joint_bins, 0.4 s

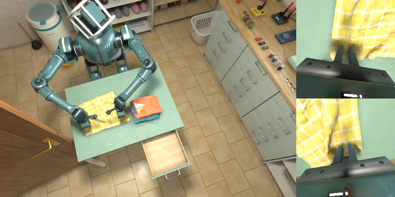R joints 99 37 -109 83 -80 74 -51, 542 -199 857, 4 5 -100, 100 8 5, 16. L joints 100 15 -111 77 -73 66 -29, 529 24 858, 5 -16 -99, -100 -6 -4, 16. Torso joints 316. Base. Camera 1015 108 2184, -39 10 -92, 26 97 0

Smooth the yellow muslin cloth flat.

118 128 127 119 124 120 108 36 124 119 120 120 120 134 119 37 128 128 128 128
